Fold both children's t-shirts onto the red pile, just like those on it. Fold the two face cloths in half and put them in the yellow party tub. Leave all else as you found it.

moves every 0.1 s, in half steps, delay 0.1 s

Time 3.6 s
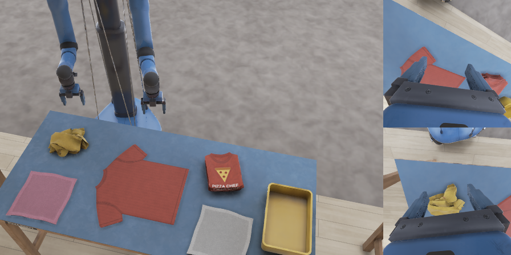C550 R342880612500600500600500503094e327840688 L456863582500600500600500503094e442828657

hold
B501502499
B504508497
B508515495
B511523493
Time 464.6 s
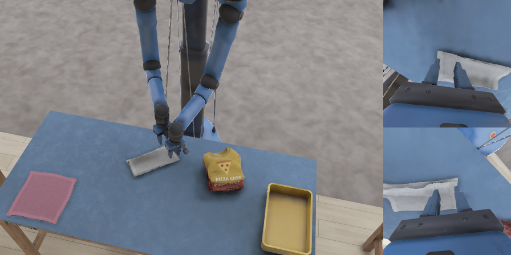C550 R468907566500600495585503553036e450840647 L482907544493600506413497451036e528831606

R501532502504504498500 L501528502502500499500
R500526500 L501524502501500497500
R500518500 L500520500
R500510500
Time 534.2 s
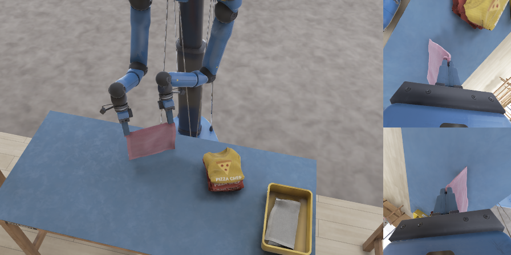C550 R425858540514590460470543585004e433835635 L478858561514590460530457415003e526838629

R485508535495484498500 L471508564494486497500
R487508530493484499500 L474510553495484498500
R490510524495486498500 L479510541495484498500
R494514515496488497500 L489512526497486499500
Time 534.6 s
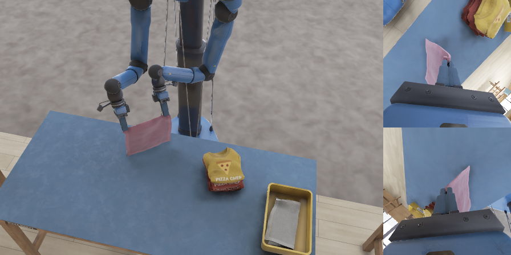C550 R422860548521588457461548579004e432838643 L472860574521588457539452421003e525839634

R498516505497488499500 L496516514500490500500
R500522500501492502500 L499522503501494502500
R501526497504498503500 L501526497504498503500
R501518497 L502518499
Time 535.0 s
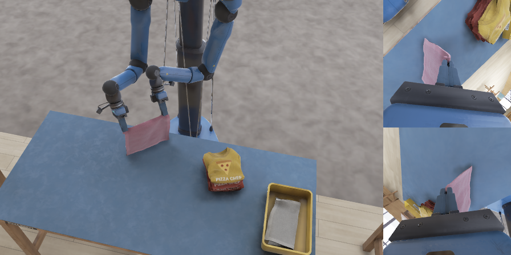C550 R422864549524588459456548576004e432838645 L471864577524588458544452424003e524839635

hold
L500500500
R501498502
hold
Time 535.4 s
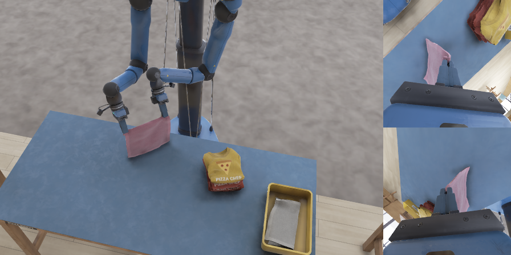C550 R422866549523588459456547577004e432838645 L471866577523588459544453423003e525839635

hold
hold
hold
hold
L498498501
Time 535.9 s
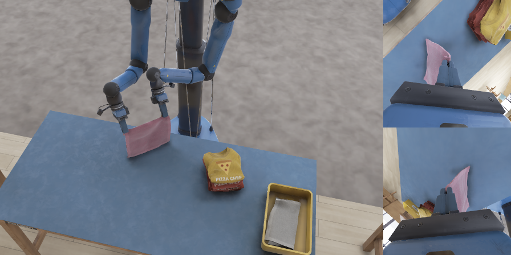C550 R422866549523588459456547577004e432838645 L471866576523588459544453423003e525839635

hold
hold
hold
hold
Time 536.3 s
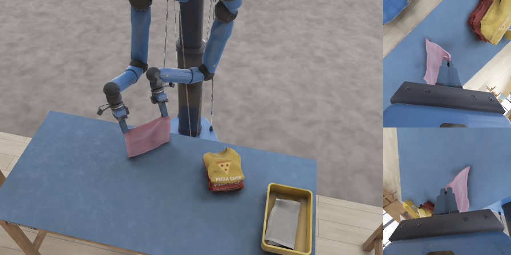C550 R422866549523588459456547577004e432838645 L471865577523588459544453423003e525839635

hold
R504502491504500503500 L504504491504500503500
R509508479505500504500 L510508481506500503500
R515512469506500503500 L516512471506500503500
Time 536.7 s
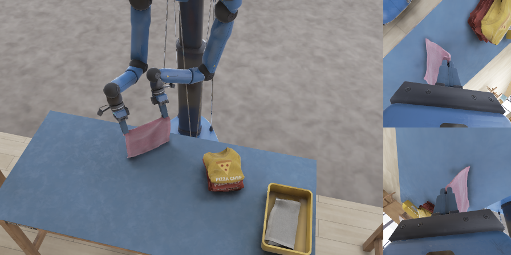C550 R423866547522589460456545577004e432838644 L471866575522589461544455422003e525839635

R518516465509500504500 L519516464507500505500
R518518465507500505500 L519522464507500505500
R517522468507500505500 L519524469507500505500
R516524471507500505500 L517524473506500503500
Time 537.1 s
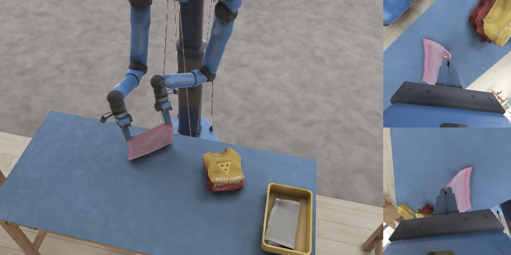C550 R426870540519592466455539580004e432835637 L475870568519592466545461420003e526839632

R516526471506500506500 L517526473506500503500
R517528473506500503500 L516528471507500505500
R517530473506500503500 L516530471507498505500
R516530471507498505500 L517530473506500503500
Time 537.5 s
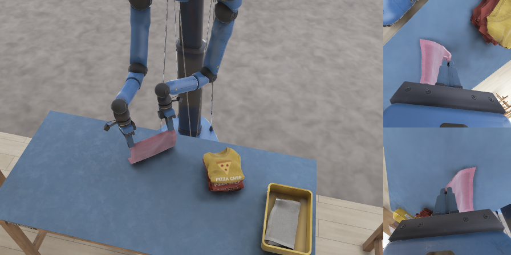C550 R430877533517594471454534582004e433832629 L479877561516594471547467418003e528839630

R514530472507500505500 L517530473506500503500
R515528473506500503500 L517530473506500503500
R517528473505500504500 L517528473506500503500
R516528471506500506500 L516528471505500504500
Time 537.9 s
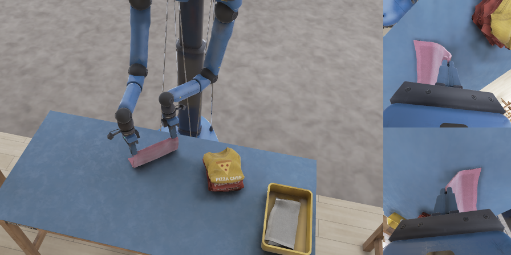C550 R434884527514596476452528583004e435828622 L483884555514596476548472416003e528839627

R516530471507500505500 L516528471505500504500
R514530472506500503500 L517530473507500505500
R515528473506500503500 L517530473507500505500
R515526473506500503500 L513528474506500503500
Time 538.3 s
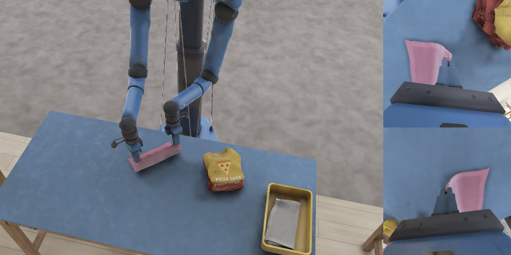C550 R437891521511598481451522585004e436821612 L486891548510598481548478415003e529838624

R513524474505500504500 L513524477505500502500
R509518484504500503500 L511518483504500503500
R506512490504500503500 L508512489
R504506495 L504506495
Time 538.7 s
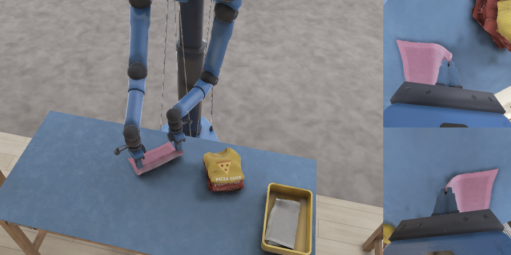C550 R440896516509598485451518585004e438810600 L489896543508598484549482414003e528837620

hold
hold
hold
hold
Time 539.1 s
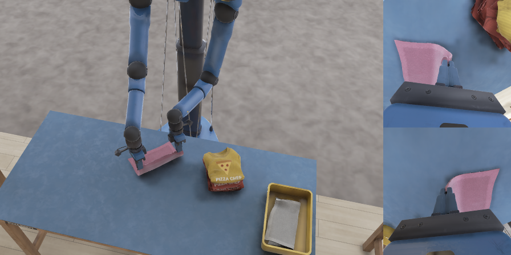C550 R440896515508599485451517585004e438806597 L489896543508598484549482415003e528837619

L501500502503500501500
hold
hold
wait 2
R493498508 L495498507
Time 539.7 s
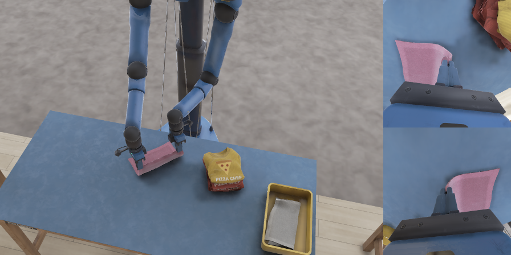C550 R440896515508599485451517585004e438806597 L489896543508599485549483414003e528836619

R489500517 L490500515
R487502526 L487500523
R486500528 L485500527
R484502529 L483502527
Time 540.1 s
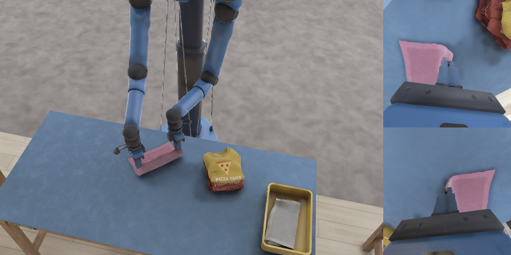C550 R438896518508599485451517585004e437813603 L488896546508599485549483414003e528837621

R483504527499502498500 L485504527501498497500
R483508527 L485508527499500498500
R485512527499500498500 L485512527
R487516526 L486514524497500499500
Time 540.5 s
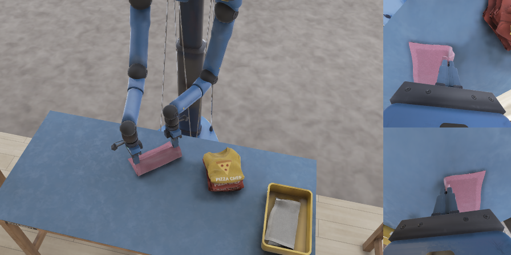C550 R435897525509598484452518586004e436821611 L484897552509598485549482415003e528838624

R484518525497500499500 L487516523
R486520524 L486520524499500498500
R487520523 L486522521497500499500
R486522521497500499500 L488522520
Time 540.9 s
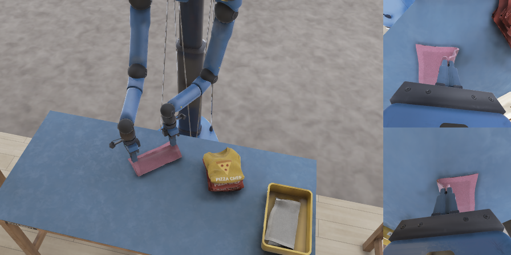C550 R431901530510598483452520585004e434825618 L481901557510598483549480415003e528838626

R488522520 L490520519497500499500
R489524517499500498500 L489522517
R489524517497500499500 L491524516499500498500
R491526516497500499500 L490524515
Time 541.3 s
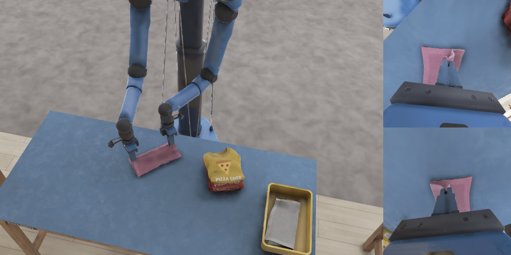C550 R429906534511598481452522585004e433828622 L478906561511598481548478415003e528839628

R492524514 L492524514497500499500
R494518510499500498500 L494518510
R497512506 L498512508
R497506504 L499506503
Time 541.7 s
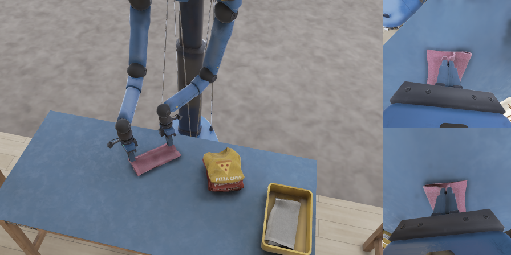C550 R427911537512597480452524585004e433829624 L476911564512597480548477415003e527839629

hold
hold
R497502506502500504500 L498502505503500501500
R495504512506500506500 L495504512505500502500
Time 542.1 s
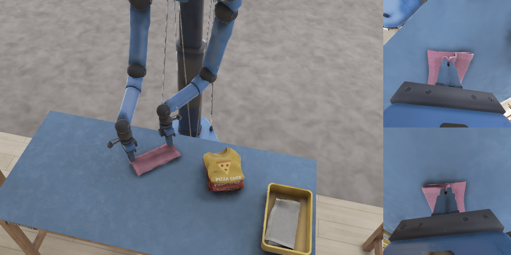C550 R426912538512597480452524585004e432829624 L476912565512597480548477415003e527839629

R493506513507500505500 L493506513506500503500
R492504511507498505500 L494506510506500503500
R495502507 L497502506504500503500
L499500503
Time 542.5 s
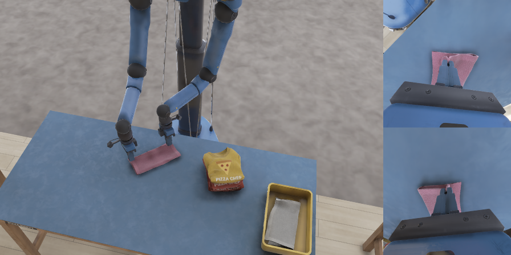C550 R425914541509598484451518585004e433829624 L475914567510598484548481415003e527839629

hold
hold
R500500500500500500534 L500500500500500500534
hold
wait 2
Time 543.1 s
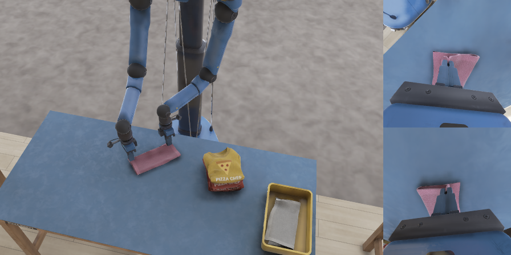C550 R425914541509598484451518585004e433829624 L475914567509598485549482414003e527839629

hold
hold
hold
hold
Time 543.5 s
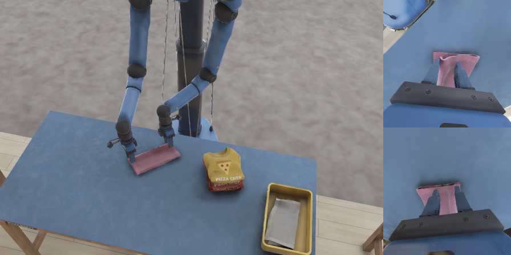C550 R425914541508598484451518585038e433829624 L475914567509598485549482414037e527839629

R498498508 L497498506
R490496519502502499500 L490498519
R483490527500502500500 L483490532
R481478528496500497500 L478478539497500499500
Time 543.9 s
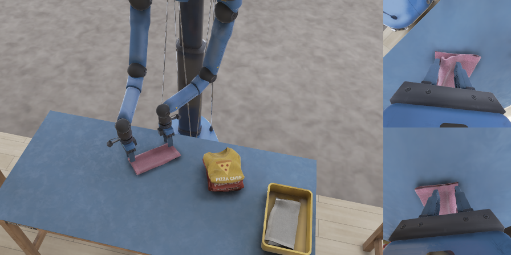C550 R424913543509599485451517586038e432830626 L474914569509598485549482415037e527839630

R489472529495506496500 L483472532496504497500
R498472526497514495500 L495472516498516496500
R509474525500522496500 L507474501501526497500
R515476524500526496500 L520476491501530497500
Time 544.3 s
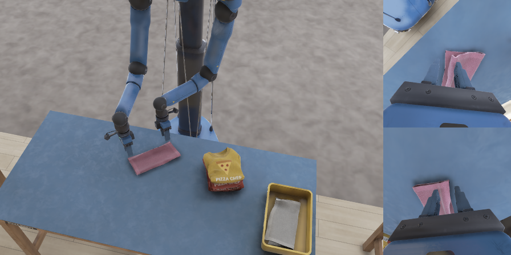C550 R421908549510598482456521588038e433835636 L470908575510598482544480412037e528840633

R521480525500528496500 L529478486503534496500
R525480525500530496500 L533480484504534498500
R527482524499530494500 L534482484502534499500
R527486524501528493500 L533484482501534497500
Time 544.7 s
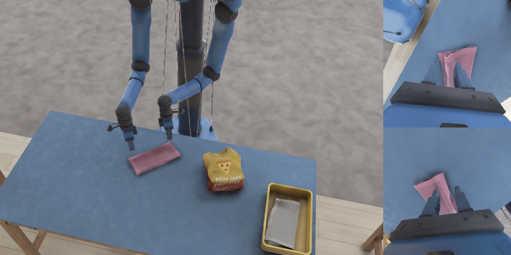C550 R426903554509597479477522595038e435838644 L476903573507598482520481404037e533841635

R527488524502528495500 L529488482503534496500
R529492523502528495500 L523492480503534496500
R529496520502528495500 L519496481502534499500
R527498517502528495500 L512498484504534500500
